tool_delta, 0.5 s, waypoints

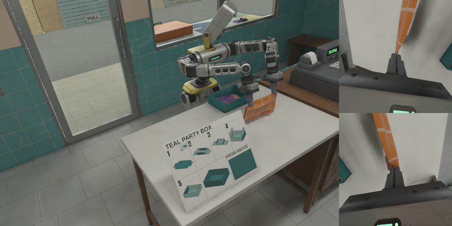R 382 739 1189, 13 97 -21, 49 -25 -83, 2. L 549 737 1290, 13 97 -22, -49 25 84, 2. Base. Camera 1732, -6 54 84, 99 10 0

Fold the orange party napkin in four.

R475514499494499500499 L525486500506500500499 B500500500
